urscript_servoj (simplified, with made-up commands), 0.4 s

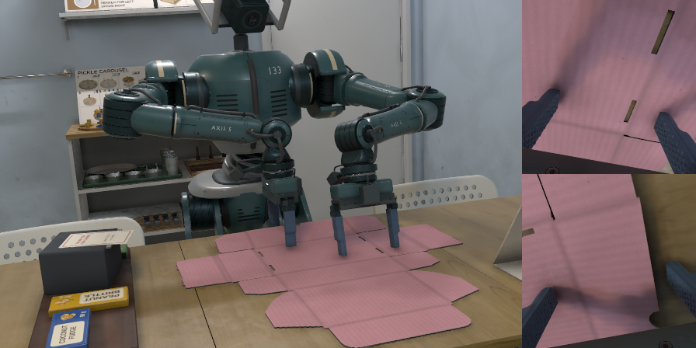R joints 89 19 -101 100 85 -79 -8, 416 -19 17, 4 0 -100, -100 -1 -4, 110. L joints 79 27 -86 85 68 -80 60, 556 112 17, 25 0 -97, -3 100 0, 96. Torso joints 263. Base. Camera 1561 -309 398, -95 21 -21, 23 97 -6
right: servoj([1.5545, 0.3232, -1.7575, 1.7534, 1.4788, -1.3770, -0.1357])
right: rq_move(0)
left: servoj([1.3712, 0.4780, -1.5078, 1.4840, 1.1837, -1.3994, 1.0539])
left: rq_move(32)
set_torso([0.263])
set_base([0.000, 0.000, 0.0000])

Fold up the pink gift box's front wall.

right: servoj([1.5524, 0.3204, -1.7570, 1.7386, 1.4832, -1.3779, -0.1479])
left: servoj([1.3382, 0.4753, -1.5215, 1.4631, 1.1857, -1.3647, 1.0282])
set_torso([0.262])
set_base([0.000, 0.000, -0.0002])
